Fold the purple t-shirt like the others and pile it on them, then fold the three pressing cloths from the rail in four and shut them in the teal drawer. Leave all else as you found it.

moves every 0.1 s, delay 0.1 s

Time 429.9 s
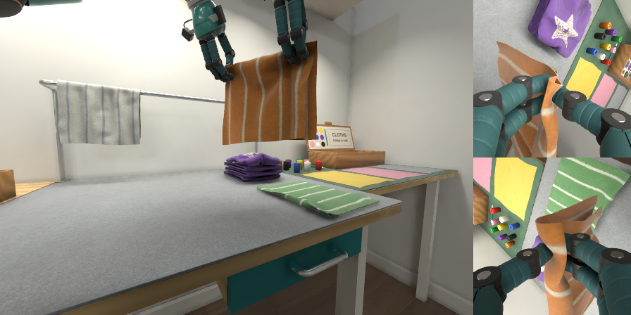C505 R532458338537581546449559437000t500493644i512506645m488509646e581423289 L496460367537581545552442563000t500506644i512493645m488492645e423451304 E500505

R502520490496513503500 L515521506497512503500
R502520492497512503500 L515520505497512503500
R502519493497511503500 L515519505497512503500
R501517493497511503500e499501501 L514517504498511503500
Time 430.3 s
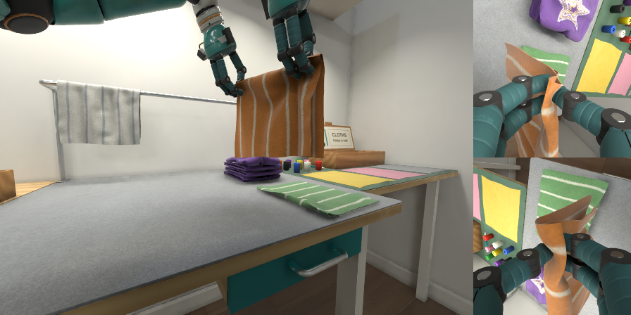C505 R533467334540585534436553445000t500493644i512506645m488509646e581425291 L503469369540585534565447555000t500506644i512493645m488492645e430454306 E500505

R501516494498510503500e498496498 L513516503498509503500
R501515494498509503500e499498499 L513515503498509503500
R501514495498509503500 L512514503499509502500
R501514496498508503500 L512513503499508502500
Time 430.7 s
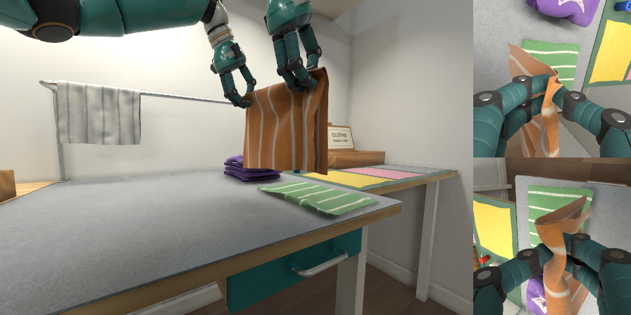C505 R534474331541587526426548453000t500493643i512506645m488509646e580425291 L509475370541587526574451546000t500506644i512493645m488492645e437456308 E500505

R500513496499507503500 L511513502499507503500
R500511496499507502500 L510511501499507502500
R500507497 L506507501499504501500
hold
